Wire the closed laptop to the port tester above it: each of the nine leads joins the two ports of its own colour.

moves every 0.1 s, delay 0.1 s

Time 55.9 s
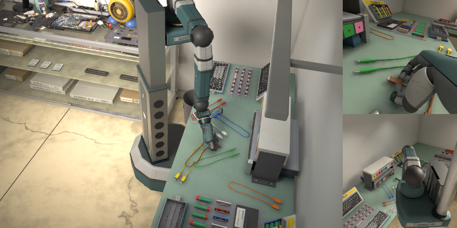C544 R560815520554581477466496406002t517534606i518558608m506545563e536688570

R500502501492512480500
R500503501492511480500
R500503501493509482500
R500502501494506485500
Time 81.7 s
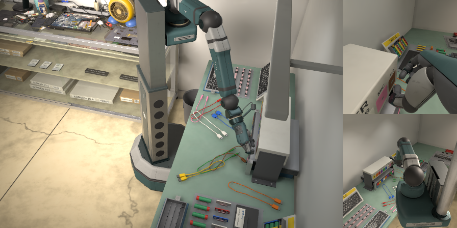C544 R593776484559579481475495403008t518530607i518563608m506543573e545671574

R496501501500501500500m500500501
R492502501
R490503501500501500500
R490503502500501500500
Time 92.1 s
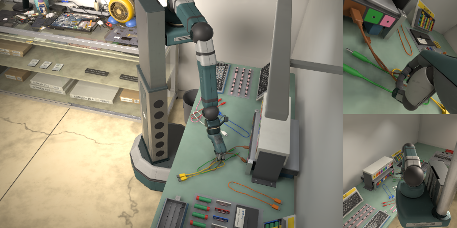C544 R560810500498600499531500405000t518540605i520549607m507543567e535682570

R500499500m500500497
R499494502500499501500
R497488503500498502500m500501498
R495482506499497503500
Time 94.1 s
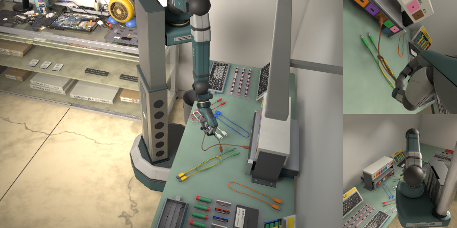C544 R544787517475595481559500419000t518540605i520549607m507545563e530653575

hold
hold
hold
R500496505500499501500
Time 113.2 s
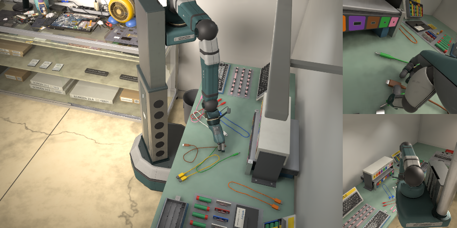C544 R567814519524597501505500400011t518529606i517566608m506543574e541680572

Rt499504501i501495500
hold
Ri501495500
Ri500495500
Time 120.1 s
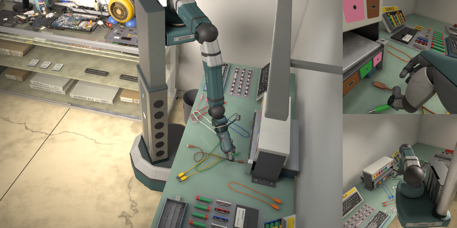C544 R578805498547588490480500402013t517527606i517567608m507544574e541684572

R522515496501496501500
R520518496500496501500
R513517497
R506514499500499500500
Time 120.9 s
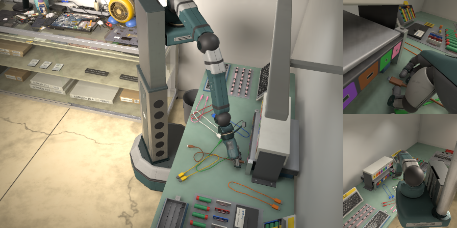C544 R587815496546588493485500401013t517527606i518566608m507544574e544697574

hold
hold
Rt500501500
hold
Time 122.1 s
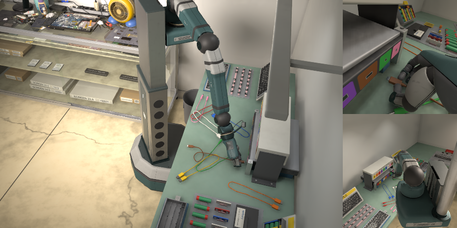C544 R586815496546588493485500401003t518533607i518558608m507544574e544697574

Rt501505497i501495497m500500497
Rt500503498i500497498
Rt500501500i500498499m500500497
Rm500500497
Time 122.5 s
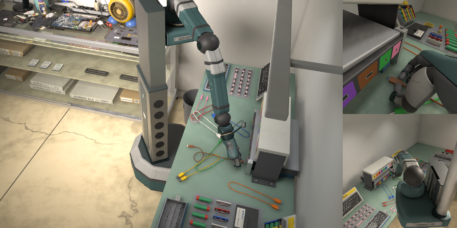C544 R586815496546588493485500401002t518534606i518558608m507544571e544697574

Rm500500497
Rm500500497
hold
R500500500499503497500m500501498
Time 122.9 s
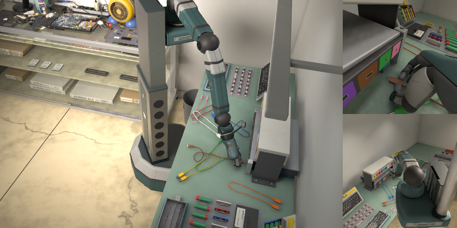C544 R586815496546588493485500401002t518533606i518558608m507544567e544697574

R500501501497508489500
R500502501495513483500
R499502501494513480500t500503499i501495499m500500499
R499502501493512480500t500504498i501495498
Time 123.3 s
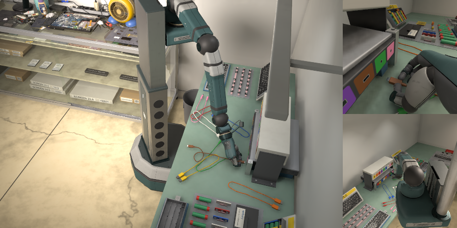C544 R587815496562576480470499405003t518533606i518558608m507545566e544701575

R499502502492511479500i501494498m500500498
R500502502493508482500t500505498i501494497
Rt500506497i501493496m500500498
R500503501499501497500i501492496
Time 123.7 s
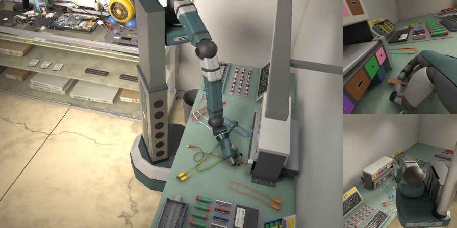C544 R587814496574558466459499409002t518534606i518557608m506545564e543708576

hold
hold
hold
R501499501t500508496i502490494
R500494501t501515492i503485490m500500501
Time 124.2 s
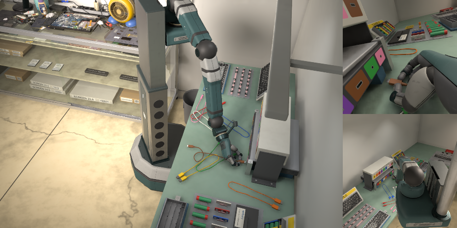C544 R587814496574557466459499409002t518534606i518557608m506545563e543708576

R496484502501501499500t502519489i504482487
R491473502501501500500t501515492i503485490m500500499
R490462499501501502500t501511494i502488492
R492454494502500505500t501513493i502486491
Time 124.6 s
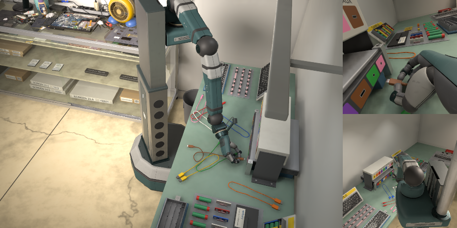C544 R584804496573558466458500409002t518534606i519557608m506545563e543695573

R496450489503498507500t502515492i503484490
R499449484504497508500t502517490i503483488
R501449482505497509500t502519489i503481486
R503453483505496509500t502515492i503484489
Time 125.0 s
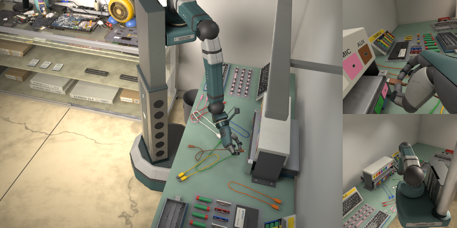C544 R583786491568567470460500408002t518534606i519557609m507545562e541672573

R507469485504496508500t501511494i502488492m500501499
R510487487502496505500t501508496i502491494
R511502491501497503500
R508509495m500500501
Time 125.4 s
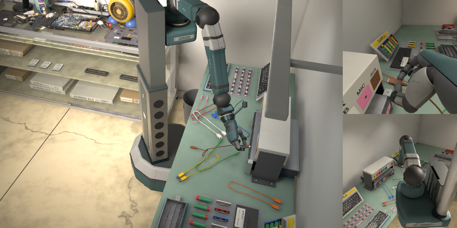C544 R585775485563574477465500406002t518534606i520557609m506546561e542668574

R504507499
R501503500
hold
R500500500
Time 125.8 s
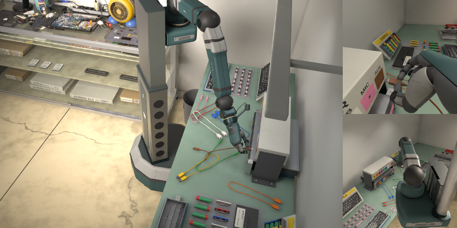C544 R587778485563575478466501406002t518534606i520557609m506546562e542670574

hold
hold
hold
hold
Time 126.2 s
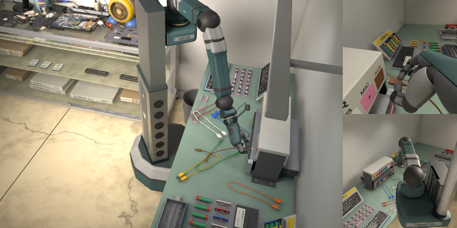C544 R587778485563575478466501406002t518534606i520557609m506546562e542670574

hold
hold
hold
hold
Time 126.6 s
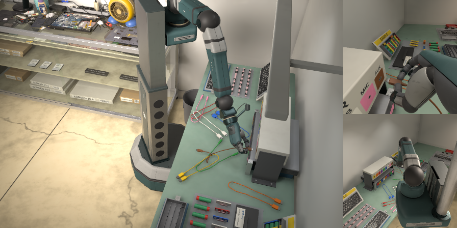C544 R587778485563575478466501406002t518534606i520557609m506546562e542670574

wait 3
R501500500500500499500
R503499500
R506499499500500498500
R508499498
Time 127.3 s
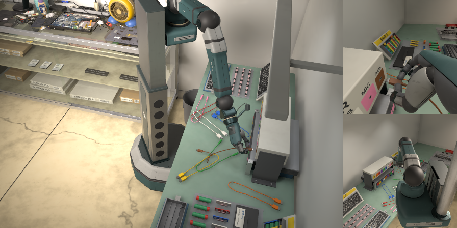C544 R589777485564574477466501406002t518534606i520557609m506546562e543670574

R506500499
R504500500
R503500500500500499500
R502500499
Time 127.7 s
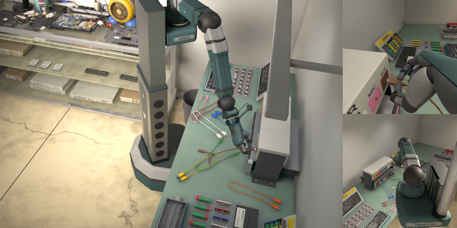C544 R590777484564573478466502406002t518534606i520557608m506546562e543671574

R502500499
hold
R502498500t502509496i501489493
Rt502511495i501488492
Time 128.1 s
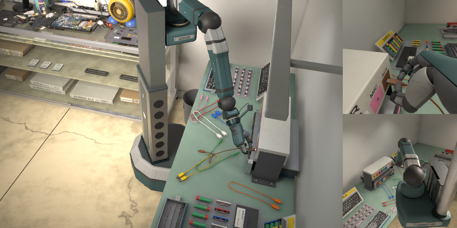C544 R591777484565573478466502406002t517534606i519557608m506546562e544671574

R501497500t503513493i503486490
Rt503515492i502484489
R501498500t503517491i501483488
Rt503515492i503485490
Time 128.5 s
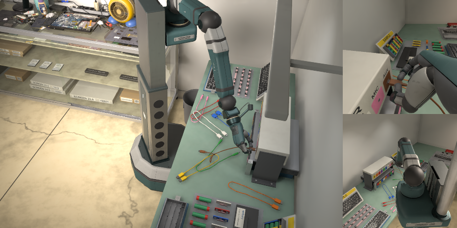C544 R591776484565573478466502406003t518534607i519557608m506546562e544671574

Rt502517490i503483488
Rt502519488i504482487
hold
hold
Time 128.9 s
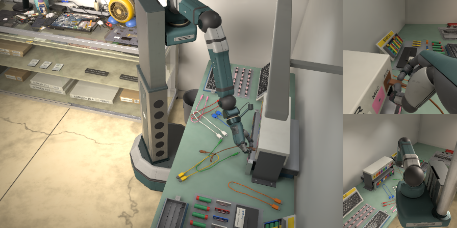C544 R591776484565573478466502406002t518534607i519557608m506546562e544671574

hold
hold
Rt502517490i504483489
Rt503522485i505479484
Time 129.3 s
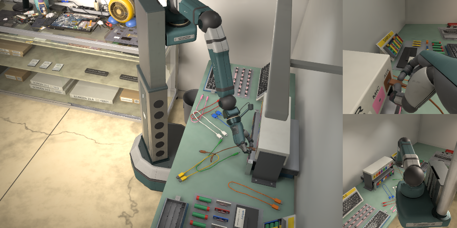C544 R591776484565573478466502406003t518533607i518557608m506546562e544671574

R501499500t503521486i505480485
Rt502519488i504482487
Rt503521486i505480485
R502500499t503523484i505478483
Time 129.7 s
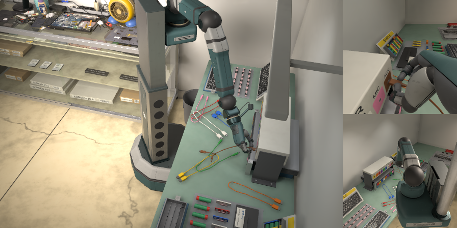C544 R591776484565573478466502406002t519534607i519557608m506546562e544670574

R502500498
R502499497
hold
R503499498500500499500
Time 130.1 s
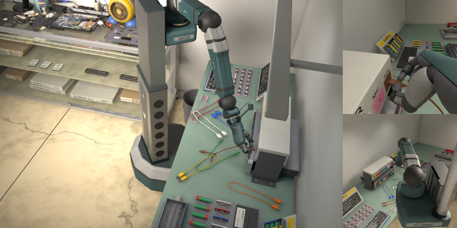C544 R591776484565573478466502406002t518534607i519557608m506546562e544671574

hold
R504500499
hold
hold
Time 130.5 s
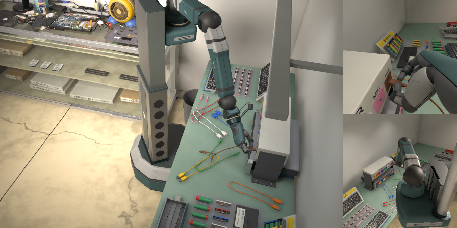C544 R592776484565572478466502406002t519534607i519557608m506546562e544671574

R504499497
hold
hold
hold
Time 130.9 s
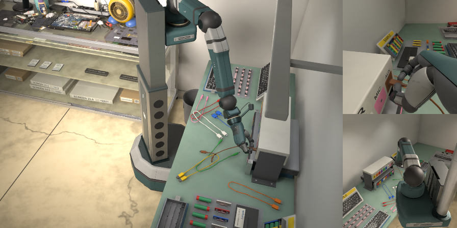C544 R592776484565572478466502406002t518534607i519557608m506546562e544671574

R504499498
hold
R504500499
hold
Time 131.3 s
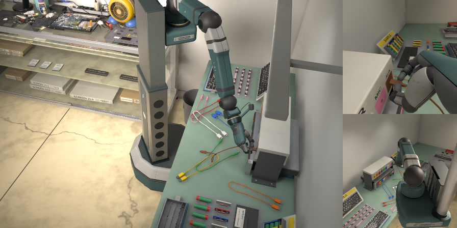C544 R592776484566572478466502406002t518534607i519557608m506546562e544671574

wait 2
R502499499t502520488i504481486
R501499500t501509495i502491495
R499499500500501500500t500499500i500501500
R496499501t500497500i499503500
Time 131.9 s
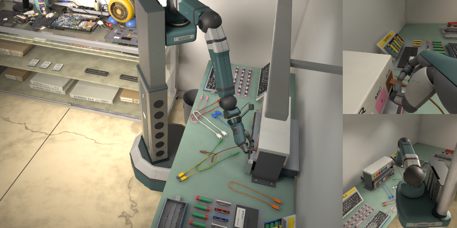C544 R592776484566572478466502406002t518534607i519557608m506546562e544671574

R492497503500501500500t500494502i499505500
R490494504500501500500t499491500i498510499m500499504
R488490504500502500500t499495500m500499506
R485486504500502500500t499498499i499505500m500500506
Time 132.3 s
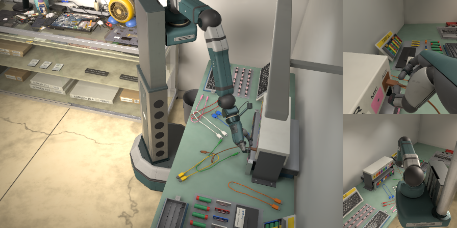C544 R589774485565572477464502407014t518526607i518565608m506545565e542667574

R481479506500502500500i500501500m500500506
R476475509501502502500t500501499m500499505
R466481514502499508500m500499504
R456492518503496514500
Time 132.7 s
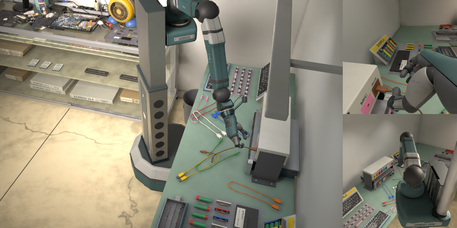C544 R580765488563574475461502408015t517526607i517568608m506544572e537654576

R452503523503496514500
R452511527503498512500m500500501
R453515529503499510500
R453515529503500509500
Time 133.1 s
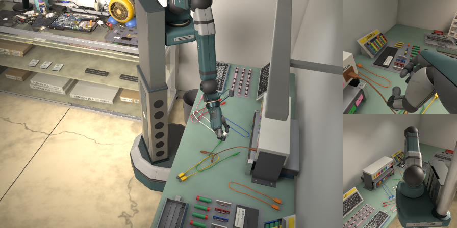C544 R556769500547586481466498406014t517526606i517568608m506544574e529647577

R453516529503500508500
R455519528503500508500
R463530523504499508500
R473543516504497508500
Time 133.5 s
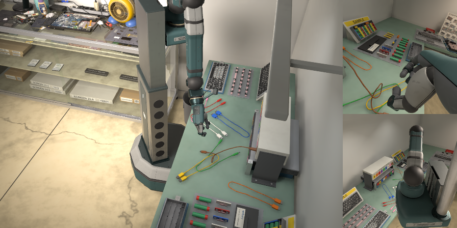C544 R537778511537592485466498406014t517527606i517568608m506544574e521648575

R486552507504495507500
R495555502503494507500
R499548500502494505500
R500537500502496504500
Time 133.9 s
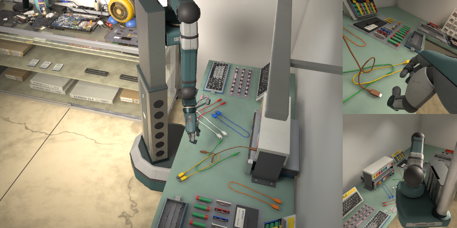C544 R534798513529595491473500404014t517527606i517568608m506544574e520666569

R499521500501498502500
hold
hold
R500499500
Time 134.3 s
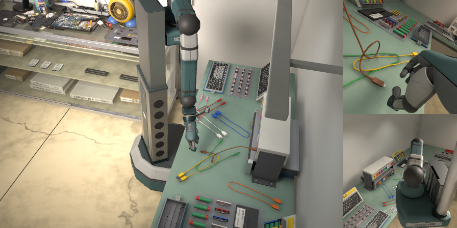C544 R534806513527596493476500403014t517527606i517568608m506544574e520671568

R502501499
R512507497500499499500
R522513495500498498500
R523517494499498498500
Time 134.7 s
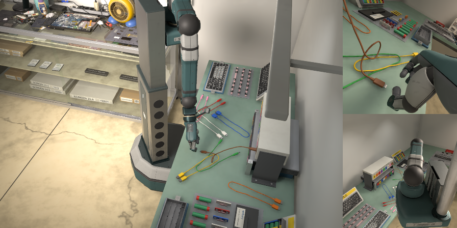C544 R538808512529596494477500403014t517527606i517568608m506544574e523674568

R518518496
R509515498500499499500
R503511499
R501506500
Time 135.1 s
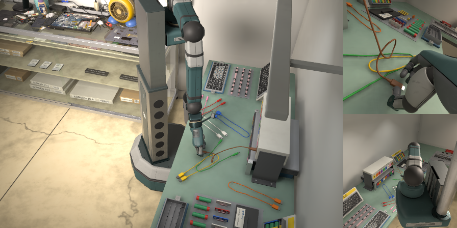C544 R543814511530595494479501402014t517527606i517568608m506544574e526681568

hold
hold
hold
Rt500505500i500495500
hold
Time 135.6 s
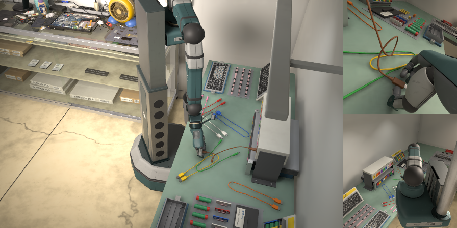C544 R543815511530595494479500402012t517527606i517567608m506544574e526682568

Ri500495500
Ri501495500
Rt500501500i501495500
Rt500502500i500495500
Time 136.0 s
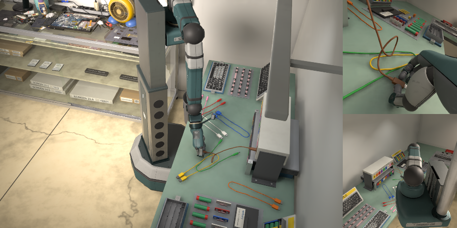C544 R543815511530595494479500402005t517532606i518560608m506544574e526682568

Rt500503500i500495500
Rt500501500i500499500
Rt501501499i501498498m500500499
Rt501504497i501495496m500500497
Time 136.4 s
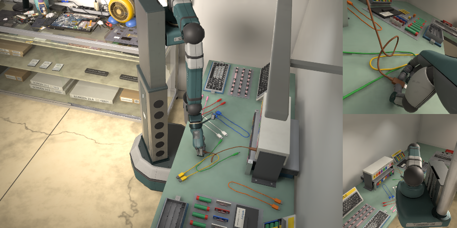C544 R543815511530595494479500402003t518533607i518558608m507544574e526682568

Rt501506496i501494496
Rt500505497m500500497
Rt500506497i501492497m500500497
Rm500500497
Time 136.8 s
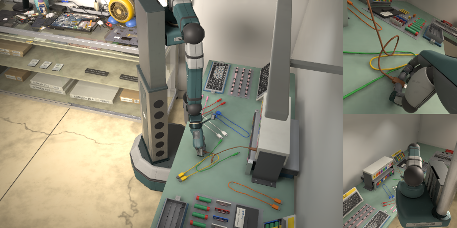C544 R543815511530595494479500402002t518534606i518558608m507544570e526682568

Rm500500497
hold
Rm500500497
R500498500501501499500t500511494i502489493m500500497
R500495501502503498500t501516491i503484490
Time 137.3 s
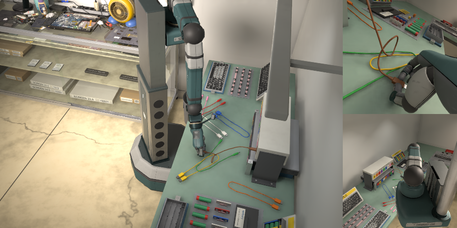C544 R543815511530595494479501402002t518534606i518557608m507544566e526681568

R500494503507508495500m500501498
R500494506514515491500t502517490i504483489
R502494508518521488500
R504495510519524488500m500500499
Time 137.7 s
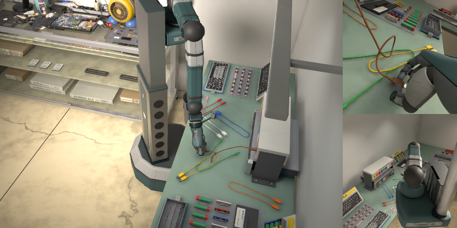C544 R544813513539592502464517408002t518534606i519557608m507545564e526677568

R507496510518526489500
R508497511517526490500
R509497510516527491500
R510497509515528493500
